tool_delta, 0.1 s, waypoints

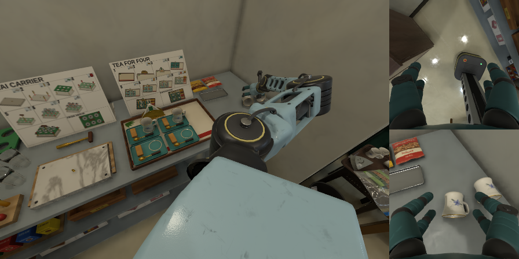R 342 505 740, -1 71 70, 100 0 2, 71, tips 19 -44 131, 19 44 131, -19 44 131, -19 -44 131. L -403 367 -264, 0 100 0, 18 0 98, 112, tips 19 66 131, 19 -66 131, -19 -66 131, -19 66 131. Base. Head -67 49. Camera 1399, 0 75 66, 100 0 0

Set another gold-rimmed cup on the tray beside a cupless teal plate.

R499500504500500500499t500500500i500501500m500500500r500499500 L501500500 B500501500 E503500
